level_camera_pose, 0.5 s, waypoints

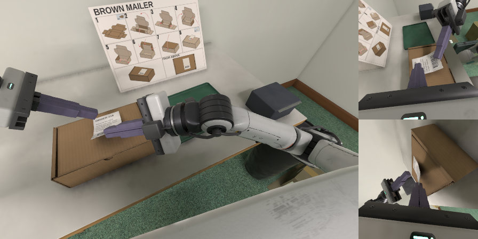R -170 316 209, -92 38 10, 27 79 -55, 0. L -236 309 262, 65 71 29, 41 0 -91, 0. Base. Head -16 52. Camera 1233, 0 79 62, 100 0 0
R458579302408538510527579445000 L441577315565571529541500409000 B500500500 E500500

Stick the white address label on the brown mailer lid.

R458584301408538510527579444014 L447586318564571529541500409000
